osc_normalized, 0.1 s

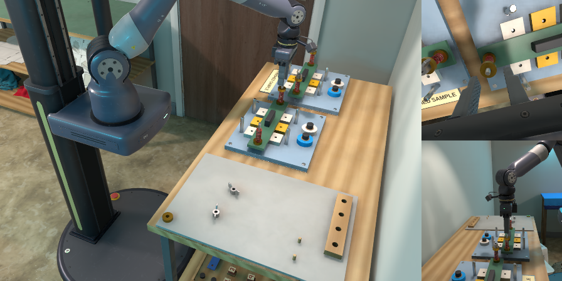R 483 365 925, 1 0 -100, -1 -100 0, 37. Base. Camera 697 -754 1531, -31 72 -62, 92 40 1

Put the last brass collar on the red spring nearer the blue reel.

[-0.025, -0.122, 0.034, 0.000, 0.000, 0.000, 0.34, 0.000, 0.000, 0.000]
